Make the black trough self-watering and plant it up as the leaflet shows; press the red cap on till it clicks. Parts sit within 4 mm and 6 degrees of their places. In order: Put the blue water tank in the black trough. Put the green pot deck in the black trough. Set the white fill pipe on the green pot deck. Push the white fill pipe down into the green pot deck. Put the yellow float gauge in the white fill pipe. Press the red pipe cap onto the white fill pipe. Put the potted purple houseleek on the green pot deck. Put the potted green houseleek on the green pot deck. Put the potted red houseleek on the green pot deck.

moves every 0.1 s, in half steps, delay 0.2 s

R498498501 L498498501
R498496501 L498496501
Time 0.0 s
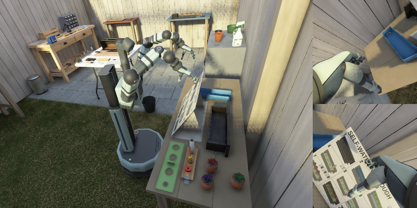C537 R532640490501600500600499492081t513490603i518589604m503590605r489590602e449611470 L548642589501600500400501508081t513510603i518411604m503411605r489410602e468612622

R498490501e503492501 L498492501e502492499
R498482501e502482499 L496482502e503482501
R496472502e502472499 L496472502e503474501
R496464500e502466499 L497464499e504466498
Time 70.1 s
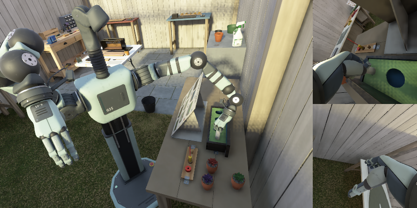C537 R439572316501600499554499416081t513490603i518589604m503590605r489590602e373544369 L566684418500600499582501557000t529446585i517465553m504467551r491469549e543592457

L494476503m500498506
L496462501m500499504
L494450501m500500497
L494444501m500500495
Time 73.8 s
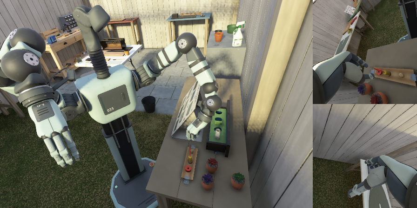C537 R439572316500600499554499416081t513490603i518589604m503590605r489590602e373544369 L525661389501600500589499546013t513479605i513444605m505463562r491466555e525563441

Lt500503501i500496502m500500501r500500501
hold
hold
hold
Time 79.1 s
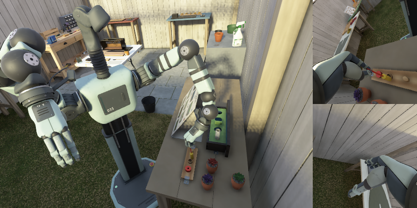C537 R439572316500600499554499416081t513490603i518589604m503590605r489590602e373544369 L522669386500600499589500546000t513469604i514456606m506463556r491465550e527568436

L549452532500488500500
L562450542502484500500
L568450546502482500500
L568450546500482500500
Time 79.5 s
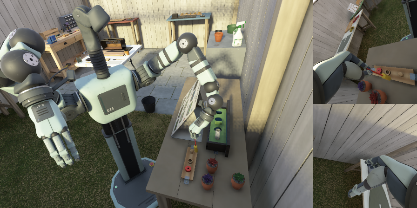C537 R439572316500600499554499416081t513490603i518589604m503590605r489590602e373544369 L530659392500600500585500552000t513469604i514456606m506463556r491465550e527563444

L568450546500482498500
L568450546500482498500
L568450546502482500500
L570450545502482500500
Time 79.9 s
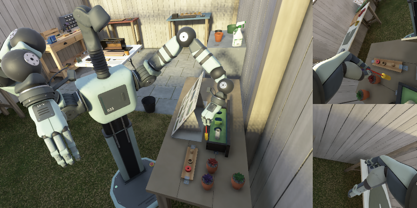C537 R439572316500600499554499416081t513490603i518589604m503590605r489590602e373544369 L548647403500600499576500565000t513469604i514456606m506463556r491465550e527560459

L564462542500482500500
L555482537500484498500
L538502527502490498500
L518518514
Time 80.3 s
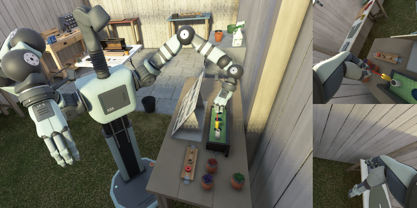C537 R439572316500600499554499416081t513490603i518589604m503590605r489590602e373544369 L561640411500600500568500574000t513469604i514456606m506463556r491465550e528561466

L502522504500498500500t502496499m500500501
hold
hold
hold
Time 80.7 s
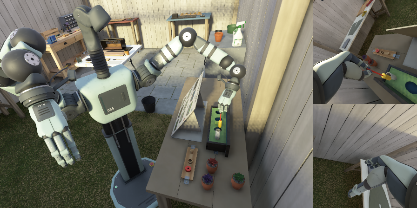C537 R440572316500600499554499416081t513490603i518589604m503590605r489590602e373544369 L565643414500600500565500576000t513469605i514456606m506463557r491465550e530564467

hold
hold
hold
hold
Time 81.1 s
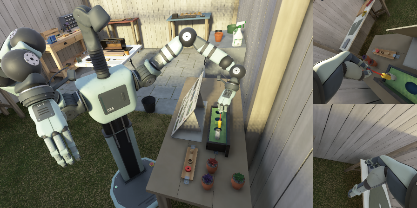C537 R439572316500600499554499416081t513490603i518589604m503590605r489590602e373544369 L565643414500600500565500576000t514469605i514456606m506463557r491465550e530564467

L496496501
hold
hold
L496498501
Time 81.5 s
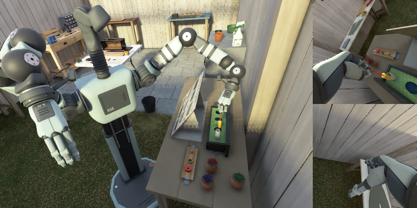C537 R440572316500600499554499416081t513490603i518589604m503590605r489590602e373544369 L565643414500600500565500576000t514469605i514456606m506463557r491465550e530564467

L496500501498500502500
L496506501495500505500
L496508501493500507500
L496508501491500507500
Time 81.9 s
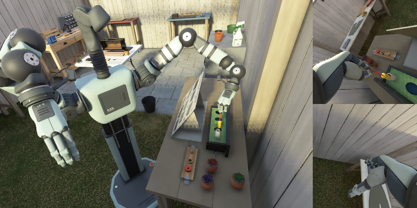C537 R439572316500600499554499416081t513490603i518589604m503590605r489590602e373544369 L565644414498600498565502576000t514469605i514456606m506463557r491465550e531565468

L498506500493500505500
hold
L496498501
hold
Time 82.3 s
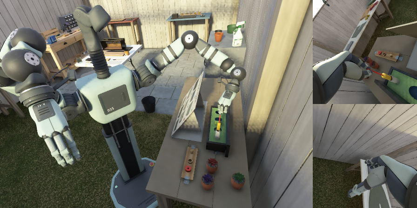C537 R440572316500600499554499416081t513490603i518589604m503590605r489590602e373544369 L565645413494600494565508576000t514469605i514456606m506463557r491465550e533568470

hold
hold
hold
hold
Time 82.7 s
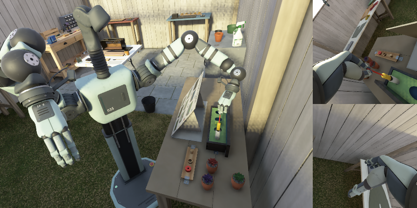C537 R439572316500600499554499416081t513490603i518589604m503590605r489590602e373544369 L565645413494600494565508576000t514469605i514456606m506463557r491465550e533569470

hold
hold
L496500501
L496504499
L496506501
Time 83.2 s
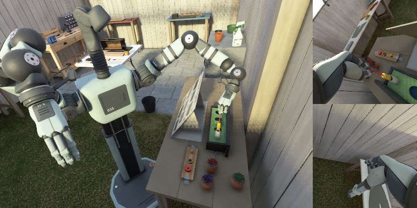C537 R440572316500600499554499416081t513490603i518589604m503590605r489590602e373544369 L565645413494600494565508576000t514469605i514456606m506463557r491465550e533569470

L496508501
L496508501
L496508501
hold
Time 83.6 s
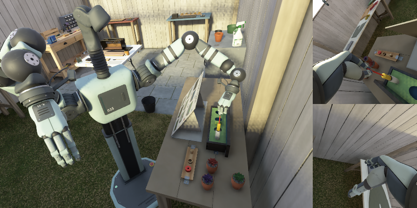C537 R440572316500600499554499416081t513490603i518589604m503590605r489590602e373544369 L565647413495600494565508576000t514469605i514456606m506463557r491465550e534569470

hold
hold
L496510502
L497524504
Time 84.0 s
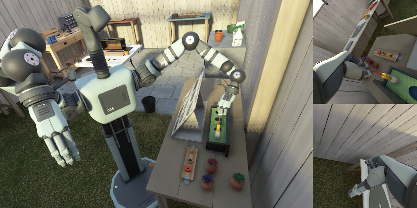C537 R440572316500600499554499416081t513490603i518589604m503590605r489590602e373544369 L565648413494600494565508576000t514469605i514456606m506463557r491465550e534570469

L498538502
L498550502
L498562502
L498572502
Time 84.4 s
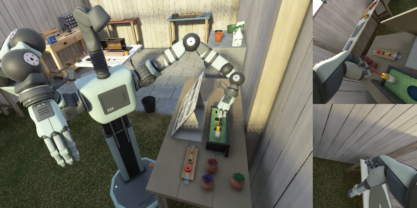C537 R439572316500600499554499416081t513490603i518589604m503590605r489590602e373544369 L565653413494600494565508576000t514469605i514456606m506463557r491465550e535572468

L498564500e519542491
L498546500500500500500
L496530502
L496518502
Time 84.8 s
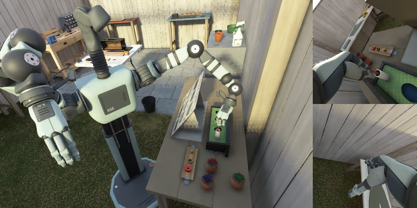C537 R440572316500600499554499416081t513490603i518589604m503590605r489590602e373544369 L565669413494600494565508576000t514469605i514456606m506463557r491465550e540582465

L496510501
L496506501
hold
L498500500
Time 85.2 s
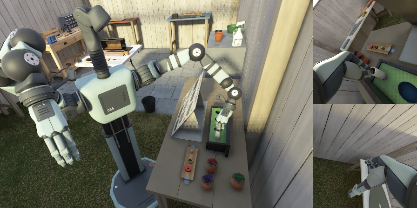C537 R439572316500600499554499416081t513490603i518589604m503590605r489590602e373544369 L565673414494600494565508576000t514469605i514456606m506463557r491465550e541584465

hold
hold
hold
Lt500498499i500503499
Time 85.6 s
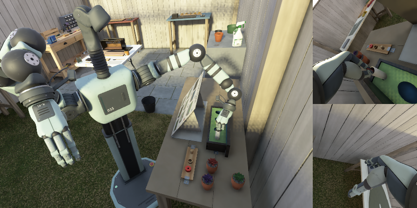C537 R440572316500600499554499416081t513490603i518589604m503590605r489590602e373544369 L565674413494600494565508576000t514469605i514456606m506463557r491465550e541584465

Lt500501500i500501500
Li500499500
Li500499500
Lt500501500i500498500
Li500497501
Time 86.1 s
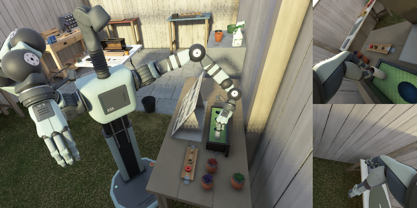C537 R440572316500600499554499416081t513490603i518589604m503590605r489590602e373544369 L565674413494600494565508576000t513471605i514456606m506463557r491465550e541584465

Lt500504499i499492500
Lt500508499i498482499m500500502r500500502
Lt500506500i499490499m500500504r500501504
Lt500503500i499495500
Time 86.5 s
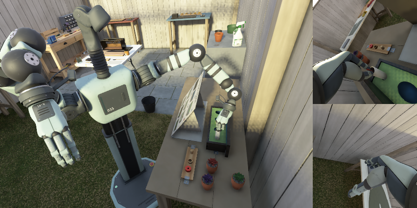C537 R440572316500600499554499416081t513490603i518589604m503590605r489590602e373544369 L565674413494600494565508576001t513472605i514454606m506463557r491465550e541584465

Lt500499500r500500503
Li500502500m500500502
Lr500500501
Li500501500
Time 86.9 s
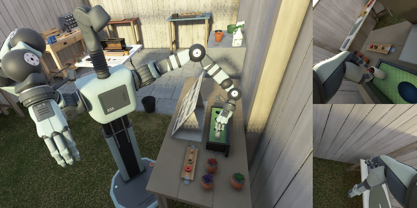C537 R440572316500600499554499416081t513490603i518589604m503590605r489590602e373544369 L565674413494600494565508576011t513477604i513444606m506463561r491466555e541584465

L496492501
L496482501
L496470501
L496462501
L496462502
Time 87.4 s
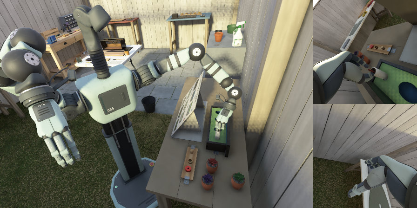C537 R440572316500600499554499416081t513490603i518589604m503590605r489590602e373544369 L565672413494600494565508576010t513477604i513445606m506464562r492466555e541583465

L496470502
L498480500
hold
hold
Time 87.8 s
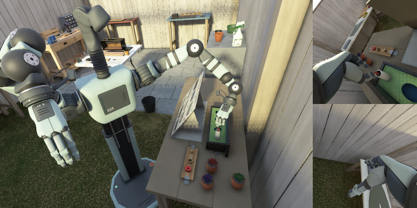C537 R439572316500600499554499416081t513490603i518589604m503590605r489590602e373544369 L565665414494600494565508576010t513477604i513445606m506464562r492466555e539578467

hold
hold
Li500498500
Lt499508502i500490502m499499510
Lt499520502i501479501m498491527
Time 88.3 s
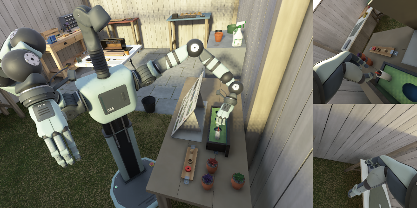C537 R440572316500600499554499416081t513490603i518589604m503590605r489590602e373544369 L565665413494600494565508576010t513477604i513445606m506464562r492466555e539578466

Lt500528500i503473499m498468539
Lt500526497i506477497m500452531
Li506486497m502461514
Lm502476502
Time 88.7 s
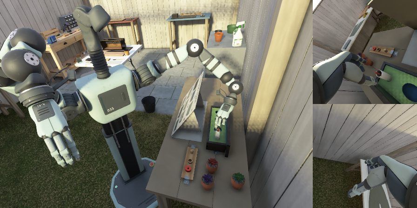C537 R440572316500600499554499416081t513490603i518589604m503590605r489590602e373544369 L565665413494600494565508576054t512499606i515420606m503445599r492466555e539578466

Lm501489499
hold
L495498493500498500500t500497501i500507501m500505500
L491502475500492500500t500493501i500511501m500510500
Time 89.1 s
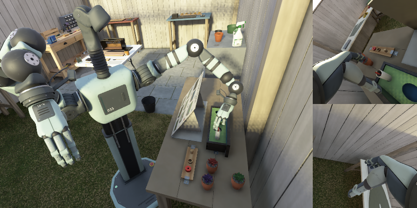C537 R440572316500600499554499416081t513490603i518589604m503590605r489590602e373544369 L565665414494600494565508576081t512511603i520411604m505411605r492466555e539578467

L486506453500486500500t500490501i500513501m500512500
L481510432502480498500t500489500i500511500m500511500
L477512414504474498500t500490500i500506500m500511500
L474514405502472498500t500490500i500505500m500505500
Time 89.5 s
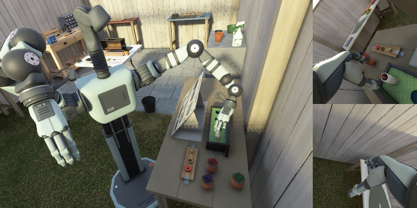C537 R440572316500600499554499416081t513490603i518589604m503590605r489590602e373544369 L563666404495600494557508582063t512500605i520425605m505424605r492466555e539578462

L466516406502470498500t500494500i500505500m500505500
L450516412504466498500t500495500
L432516428504464498500i500501500
L417516448502464498500t501493500i500503500m500504499r500500498e486484470
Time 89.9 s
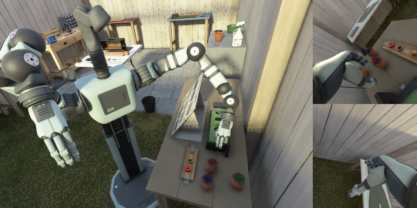C537 R440572316500600499554499416081t513490603i518589604m503590605r489590602e373544369 L557670385497600496540505592048t512492604i520431605m505430605r492466555e538579454

L405516468502466498500t501500500i500501500m500501500r500500501
L399516485502468498500t500501500r500500501
L399522495502470500500t500502500i500499500r500500501
L401532501504472499500
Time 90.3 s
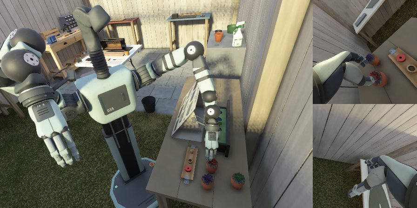C537 R439572316500600499554499416081t513490603i518589604m503590605r489590602e373544369 L539674375499600498514502599042t513488604i520433605m505433605r492466555e535574447

L419548500504476499500
L447562499500484500500
L470564502500492500500
L488550504
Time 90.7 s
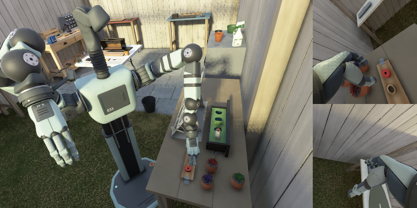C537 R439572316500600499554499416081t513490603i518589604m503590605r489590602e373544369 L518685375499600500494500600044t513489604i520433605m505433605r492466556e531577434

L498528502
L500510502
hold
hold
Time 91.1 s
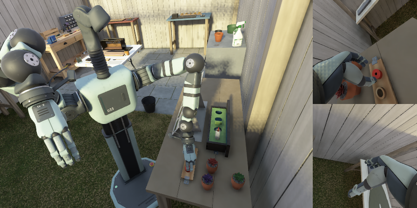C537 R439572316500600499554499416081t513490603i518589604m503590605r489590602e373544369 L517692375499600500493500600044t513489604i520433605m505433605r492466556e532583430

hold
hold
hold
hold
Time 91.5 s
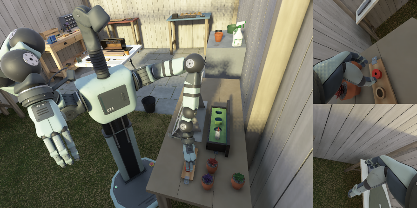C537 R439572316500600499554499416081t513490603i518589604m503590605r489590602e373544369 L517692375500600500493500600044t513489604i520433605m505433605r492466556e532583430

hold
hold
L500498502
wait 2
L498500502
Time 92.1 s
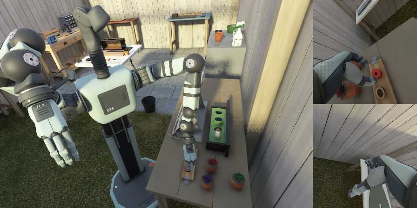C537 R439572316500600499554499416081t513490603i518589604m503590605r489590602e373544369 L517692375500600500493500600044t513489604i520433605m505433605r492466556e532583430

L498502502
L501512504500498498500
L504524503
L504534503
L502540504
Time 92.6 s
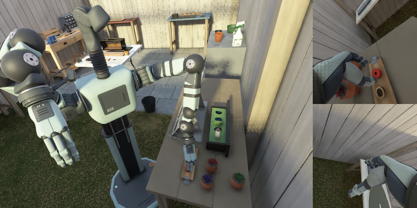C537 R439572316500600499554499416081t513490603i518589604m503590605r489590602e373544369 L518694375500600500492500600044t513489604i520433605m505433605r492466556e533585429

L500534502
L498526502
L498514502
hold
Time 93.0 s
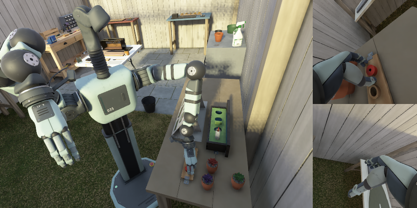C537 R439572316500600499554499416081t513490603i518589604m503590605r489590602e373544369 L519702375500600500492500600044t513489604i520432605m505433605r492466556e533591427

Lm500499500
hold
hold
hold
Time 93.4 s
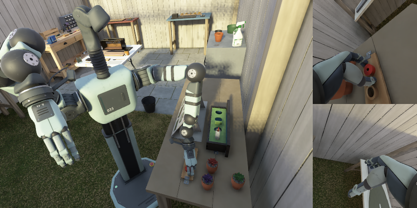C537 R439572316500600499554499416081t513490603i518589604m503590605r489590602e373544369 L519703375500600500492500600044t513489604i520433605m505433605r492466556e533592427

Lt500498500i500502500m500501500
Lt500495500i500505500m500505500
Lt500491500i500508500m500508500
Lt500489500i500510500m500511500
Lt500497500i500503500m500502500
Lt500494499i500502500m500502500r500500499
Lt501491498i500504499m500502499r500500497
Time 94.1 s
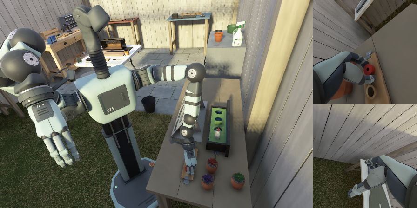C537 R439572316500600499554499416081t513490603i518589604m503590605r489590602e373544369 L519703375500600500492500600030t513483605i520440605m505440605r492466556e533592427

Lt501490498m500504499
L498498502t501491498i499506499m500504499r500500498
L498484502r500500498
L498464500r500500498e502474516
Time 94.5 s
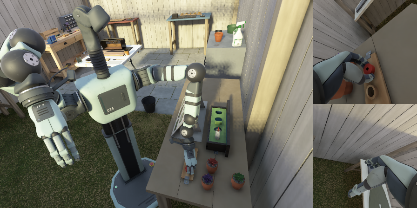C537 R439572316500600499554499416081t513490603i518589604m503590605r489590602e373544369 L519703375500600500492500600025t513480604i520441605m505442605r492466553e533592427

L498440500r500500498e499454524
L498422500r500500498e491436525
L500412502
L500402502r500499498
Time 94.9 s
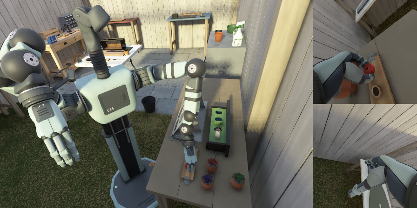C537 R439572316500600499554499416081t513490603i518589604m503590605r489590602e372544369 L519694375500600500492500600025t513479604i520441605m505443605r492466551e533582432

L502398504500502500500
L509402511500504500500
L530416526500512500500r500499498
L548432542500520500500
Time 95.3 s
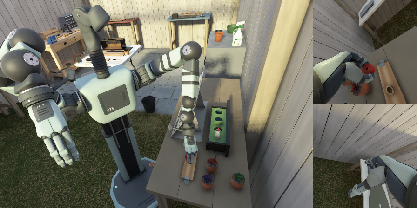C537 R439572316500600499554499416081t513490603i518589604m503590605r489590602e372544369 L519675376500600499492501600025t513479604i520441605m505443605r492465549e529569439

L563456554500526500500
L575478563500530500500
L577490565500530500500
L577492567500530500500e513520553
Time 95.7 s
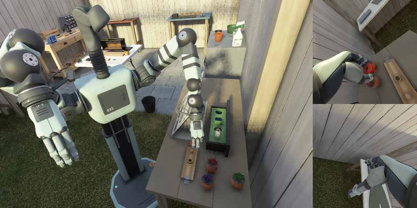C537 R439572316500600499554499416081t513490603i518589604m503590605r489590602e373544369 L531660386500600499509501600025t513479604i520441605m505443605r491464547e529562461

L575492565502532500500e511520539
L575492565502532500500
L573492565500532500500
L571496563500530500500
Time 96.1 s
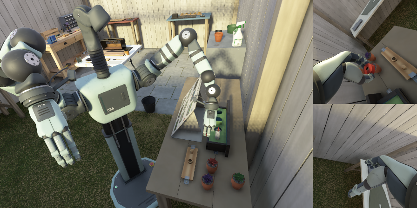C537 R440572316500600499554499416081t513490603i518589604m503590605r489590602e373544369 L546659398500600500529500596025t513479604i520441605m505443605r491464547e531565470

L562510557502526500500
L546522544502520500500
L525528525500512500500
L507528509
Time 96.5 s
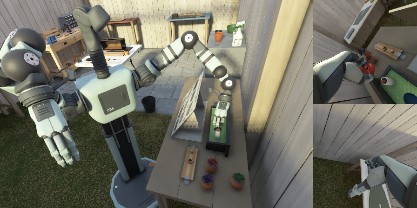C537 R440572316500600499554499416081t513490603i518589604m503590605r489590602e373544369 L563660413500600500551500586025t513479604i520441605m505443605r491464547e535572471

L496518502
hold
hold
hold
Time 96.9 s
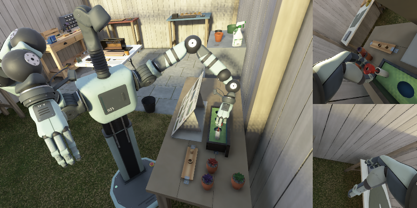C537 R440572316500600499554499416081t513490603i518589604m503590605r489590602e373544369 L566665415500600500554500584025t513479604i520441605m505443605r492464547e537575470

hold
hold
L498498500
L498500498
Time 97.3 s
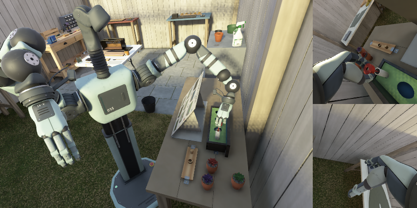C537 R439572316500600499554499416081t513490603i518589604m503590605r489590602e373544369 L566665415500600500554500584025t513479604i520441605m505443605r491464547e537575470

L496506499
L494510499
L494512497
L496512499
